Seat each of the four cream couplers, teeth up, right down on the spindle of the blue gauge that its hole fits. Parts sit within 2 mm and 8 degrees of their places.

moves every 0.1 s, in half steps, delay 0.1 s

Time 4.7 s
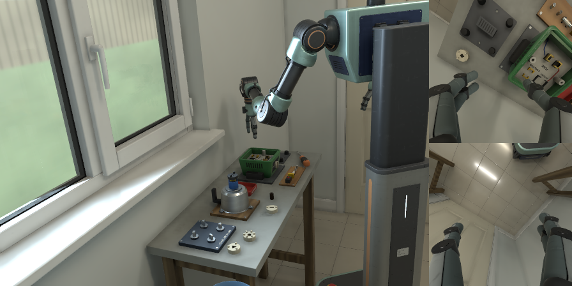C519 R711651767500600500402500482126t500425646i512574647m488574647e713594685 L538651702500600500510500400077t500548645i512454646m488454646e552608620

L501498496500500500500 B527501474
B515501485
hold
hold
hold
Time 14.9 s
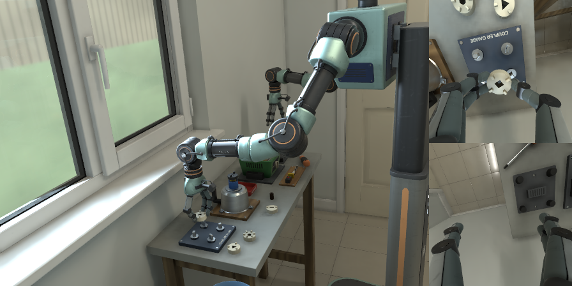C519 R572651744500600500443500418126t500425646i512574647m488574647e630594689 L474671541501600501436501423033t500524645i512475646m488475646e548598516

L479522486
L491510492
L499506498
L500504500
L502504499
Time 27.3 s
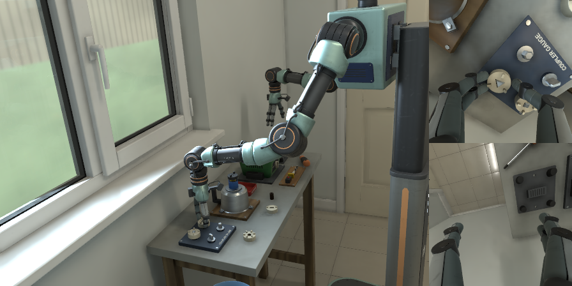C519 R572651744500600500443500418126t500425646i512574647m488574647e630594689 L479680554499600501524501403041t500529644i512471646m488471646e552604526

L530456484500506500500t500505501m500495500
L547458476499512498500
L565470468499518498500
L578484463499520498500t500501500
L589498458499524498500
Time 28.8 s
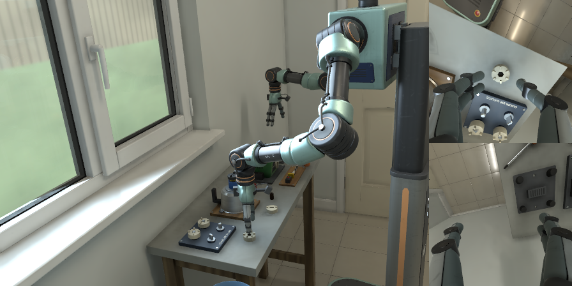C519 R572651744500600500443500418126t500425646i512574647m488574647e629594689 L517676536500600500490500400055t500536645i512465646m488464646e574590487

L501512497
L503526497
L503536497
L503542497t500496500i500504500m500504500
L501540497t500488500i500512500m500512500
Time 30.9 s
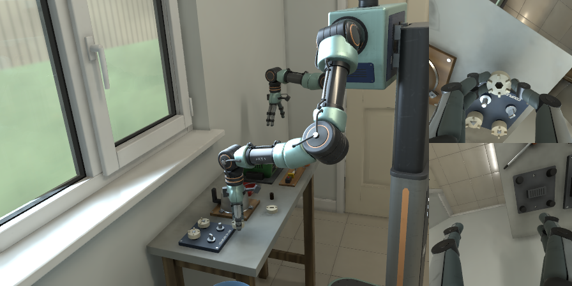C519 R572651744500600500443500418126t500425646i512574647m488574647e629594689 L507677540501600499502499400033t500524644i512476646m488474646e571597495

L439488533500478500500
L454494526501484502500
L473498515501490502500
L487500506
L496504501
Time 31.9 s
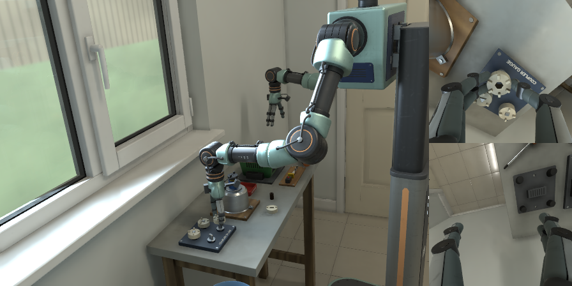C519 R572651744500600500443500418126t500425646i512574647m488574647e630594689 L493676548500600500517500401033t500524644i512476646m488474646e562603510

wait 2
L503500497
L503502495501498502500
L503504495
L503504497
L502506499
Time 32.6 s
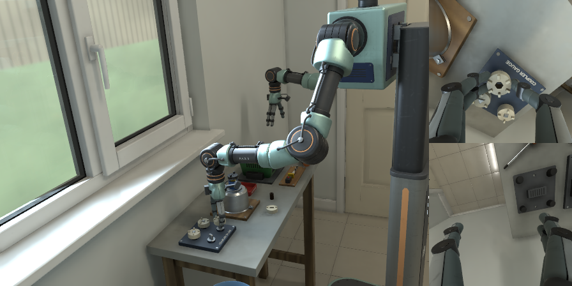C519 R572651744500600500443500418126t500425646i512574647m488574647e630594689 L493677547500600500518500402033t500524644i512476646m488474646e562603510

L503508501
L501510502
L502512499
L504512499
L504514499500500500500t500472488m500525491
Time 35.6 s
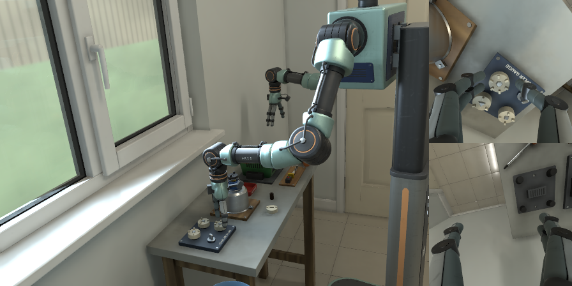C519 R572651744500600500443500418126t500425646i512574647m488574647e630594689 L496676548499600500516500401053t500535645i512466646m488465646e565603508

L584478525499528498500
L595490532499534498500i500499501
L596498542499538498500
L593502551499540498500
L587504564500542500500
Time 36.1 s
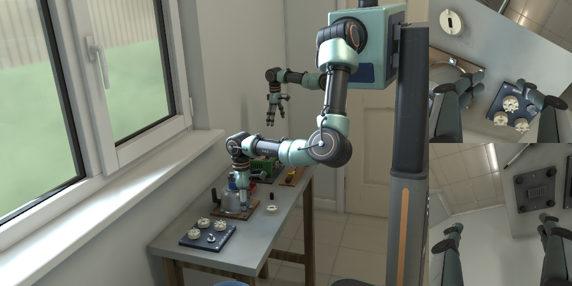C519 R572651744500600500443500418126t500425646i512574647m488574647e630594689 L520672557500600500485500401055t500536646i512464647m488464646e582607506

L580506570500540500500
L569508570500534500500
L556510561500528500500
L543512547499520498500
L527512531500514500500
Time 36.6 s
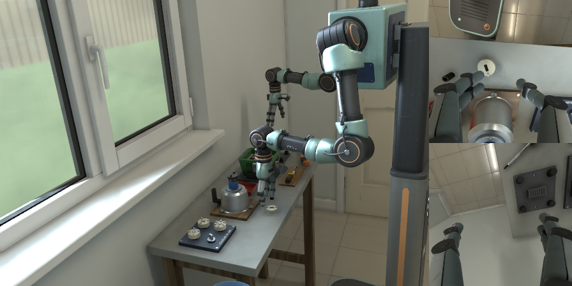C519 R572651744500600500443500418126t500425646i512574647m488574647e629594689 L538674573500600500456499410055t500536646i512464647m488464646e601615525

L514510516
L509508508
hold
hold
hold
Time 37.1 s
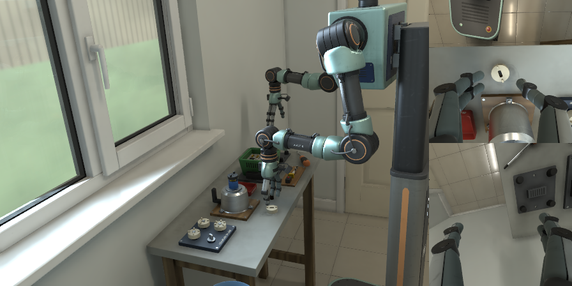C519 R572651744500600500443500418126t500425646i512574647m488574647e629594689 L542676578500600499451499413055t500536646i512464647m488464646e607616532

hold
hold
L499500498
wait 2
L501510497
L499524498502502499500
L501536497
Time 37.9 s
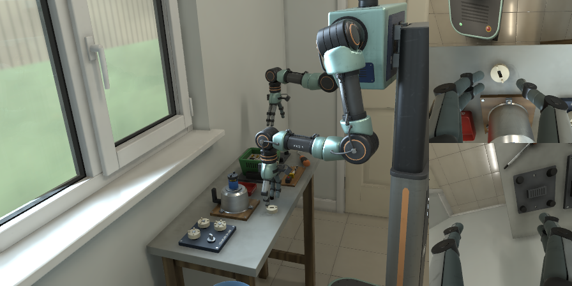C519 R572651744500600500443500418126t500425646i512574647m488574647e630594689 L541678578500600500451500413055t500536646i512464647m488464646e606616532

L499542498t500496500i500505500m500504501
L502538499t500488500i500512500m500512501
L502528499t500488500i500512500m500512500
L502514499t500493500i500507500m500508500
Lt500491497i500507498m500506498
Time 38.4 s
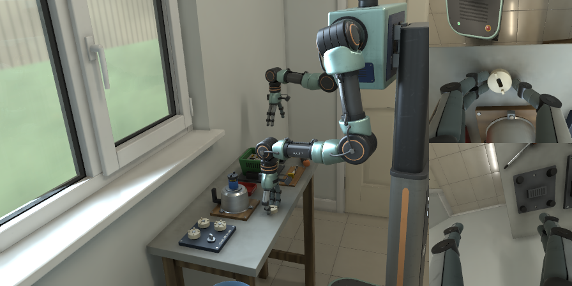C519 R572651744500600500443500418126t500425646i512574647m488574647e630594689 L541688578500600500450500413036t500527646i512473647m488474647e605616533

Lt500480493i500516495m500514496
L501500497t500471487i500524491m500521492
hold
Lt500471487i500525491m500522492
Lt500471487
L501492497m500523492
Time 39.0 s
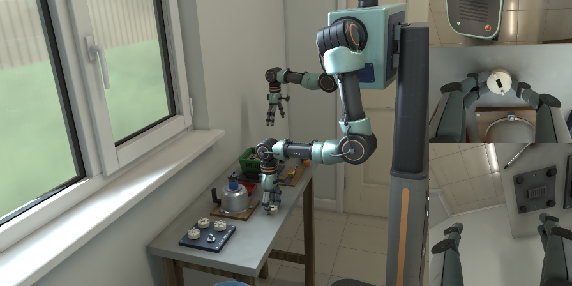C519 R572651744500600500443500418126t500425646i512574647m488574647e629594689 L541688578500600500450500413032t500524645i512475646m488476646e605616532

L499482496
L492468490500502500500
L487456481499504498500
L473450465500510500500
L460450450500516500500
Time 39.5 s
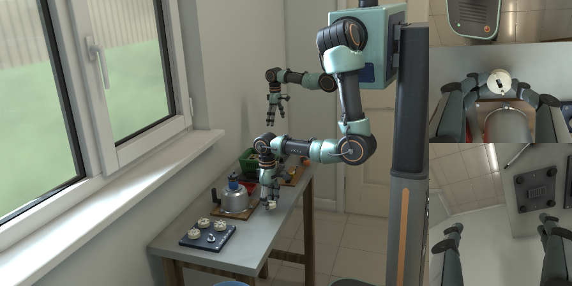C519 R572651744500600500443500418126t500425646i512574647m488574647e629594689 L539680576501600500448500415032t500524645i512475646m488476646e604616529

L446460434500524500500
L436474422500530500500
L430486416500534500500
L429494414500534500500
L426496417500536500500
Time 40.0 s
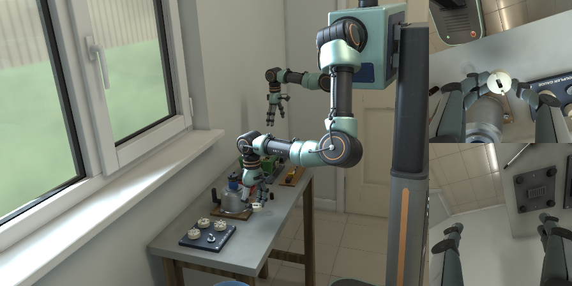C519 R572651744500600500443500418126t500425646i512574647m488574647e630594689 L523673556500600500428500431032t500524645i512475646m488476646e584607506

L423498420500536500500
L415498429500536500500
L413498440501534502500
L410500450501530502500
L416502463500526500500
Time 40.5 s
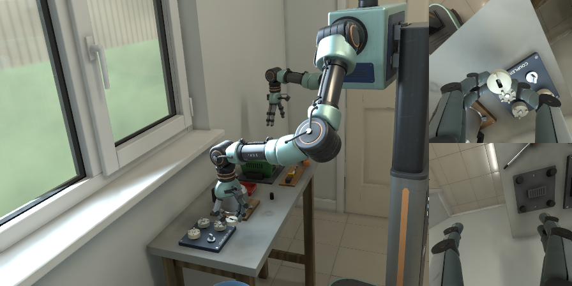C519 R572651744500600500443500418126t500425646i512574647m488574647e630594689 L500673537501600500409501458032t500524645i512475646m488476646e566595495

L433504476500520500500
L448504483499514503500
L469504489499508503500
L485502494
L495502497
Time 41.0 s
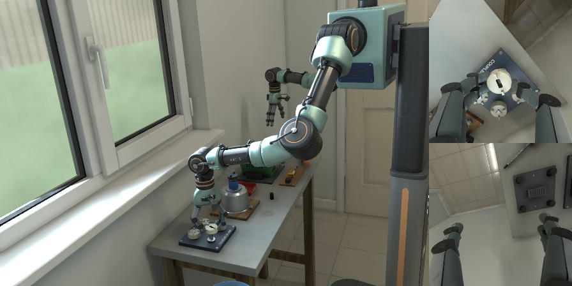C519 R572651744500600500443500418126t500425646i512574647m488574647e630594689 L485675531501600500404501470032t500524645i512475646m488476646e557595502

L500504500
L503504501
L503502501
L502500499500502500500
L502500499
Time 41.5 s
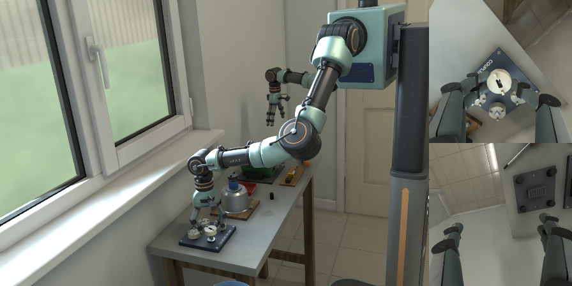C519 R572651744500600500443500418126t500425646i512574647m488574647e630594689 L485676531500600500404500470032t500524645i512475646m488476646e556596504

L504500499
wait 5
L503496501
hold
hold
hold
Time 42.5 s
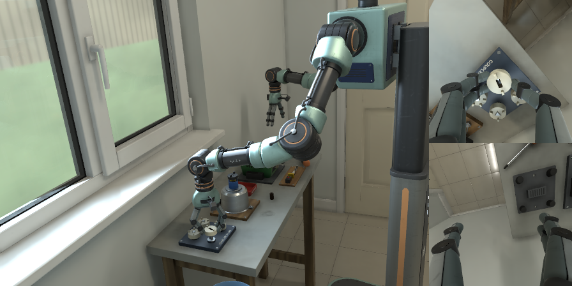C519 R572651744500600500443500418126t500425646i512574647m488574647e630594689 L485676531501600500404501471032t500524645i512475646m488476646e556596504

hold
L503500501500502500500
L501502502
L501504502
L503506501
L504510499
L502510499
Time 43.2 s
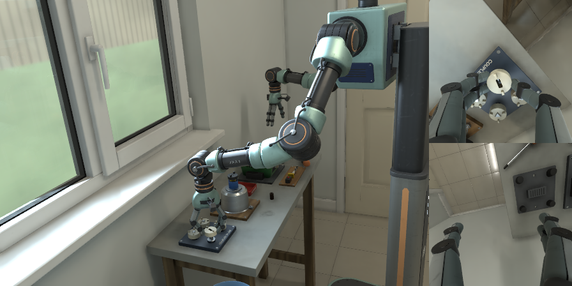C519 R572651744500600500443500418126t500425646i512574647m488574647e630594689 L485678532501600500404501472032t500524645i512475646m488476646e556597505

L502510499
L504512501
L504514501
L504518499
L504520499
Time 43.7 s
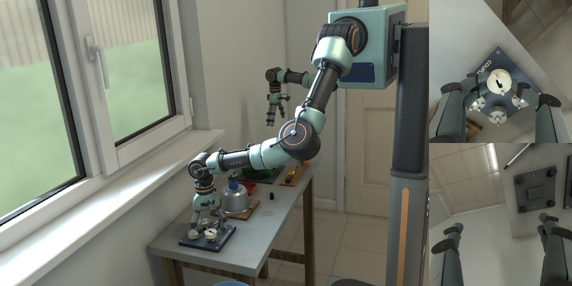C519 R572651744500600500443500418126t500425646i512574647m488574647e630594689 L484680532500600500404500472032t500524644i512475646m488476646e556598507

L504522501
L504524501
L504526501502500499500
L504528501
L504528501
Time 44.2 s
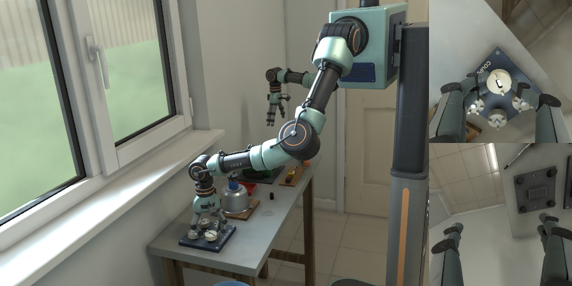C519 R572651744500600500443500418126t500425646i512574647m488574647e629594689 L484682532500600500404500472032t500524644i512474646m488475646e556599508

L504528501
L499500498500500500500
L502500499
hold
hold
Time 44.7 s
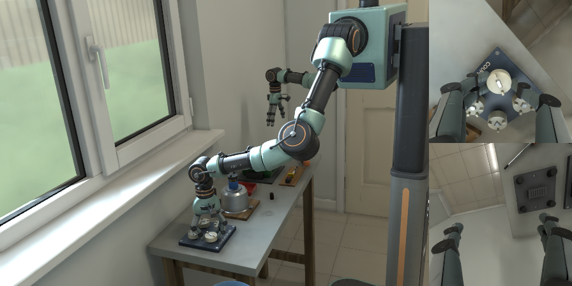C519 R572651744500600500443500418126t500425646i512574647m488574647e629594689 L484683532501600500404501473032t500524644i512474646m488476646e556599509

hold
hold
L504498501t500476491i500520494m500519494
L504496501t500491497i500508498m500507498
L504494501t500501500i500499500m500499500
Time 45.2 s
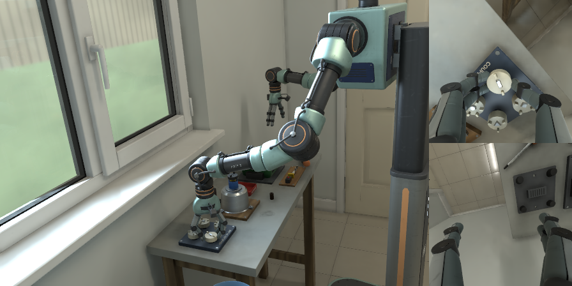C519 R572651744500600500443500418126t500425646i512574647m488574647e630594689 L484682532500600500404500473032t500525644i512475646m488476646e556599508

L504490501t500502500i500498500m500498500
L503486501t500502500i500497500m500497500
L504480501t500502500i500496500m500496500
L510466505t500508500i500492500m500492500
L520454508
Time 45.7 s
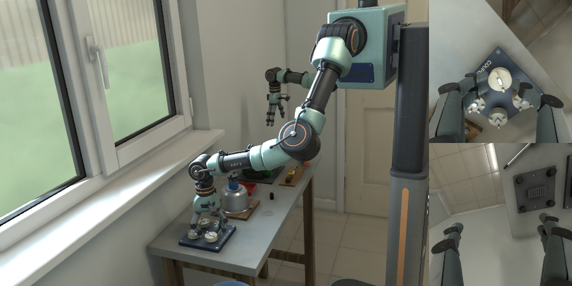C519 R572651744500600500443500418126t500425646i512574647m488574647e630594689 L485680532500600500404500473040t500528645i512471646m488472646e557598506

L533442516m500494500
L548436524i500498500
L559438531
L564446534
L559462531
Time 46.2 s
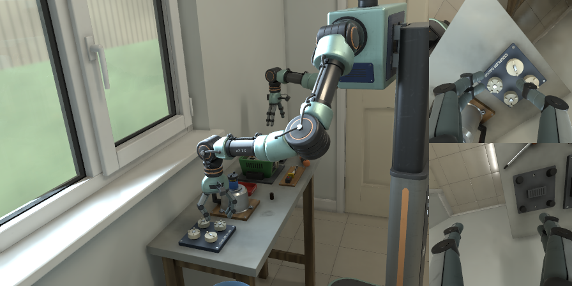C519 R572651744500600500443500418126t500425646i512574647m488574647e630594689 L496664538500600500404500473054t500536645i512465646m488465646e561590493

L547474527
L531482517
L520490508
hold
hold
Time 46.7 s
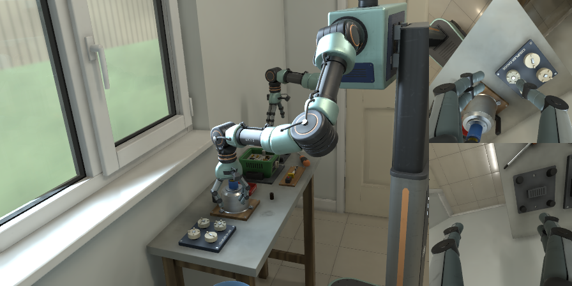C519 R572651744500600500443500418126t500425646i512574647m488574647e630594689 L505659544500600500404500472054t500536645i512465646m488465646e563588490

L502498499
hold
hold
hold
hold
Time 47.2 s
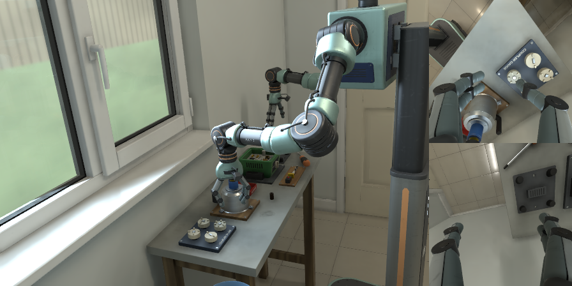C519 R572651744500600500443500418126t500425646i512574647m488574647e630594689 L505659544500600500404500472054t500536645i512465646m488465646e563588490

hold
hold
hold
hold
hold
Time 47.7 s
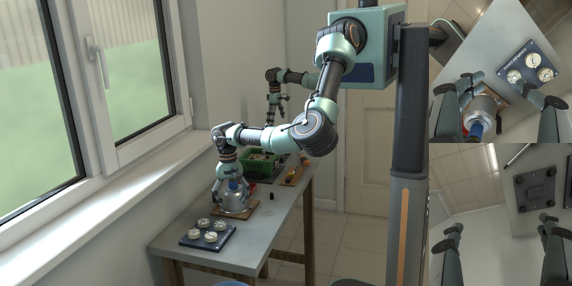C519 R572651744500600500443500418126t500425646i512574647m488574647e630594689 L505659544500600500404500472054t500536645i512465646m488465646e563588490

done
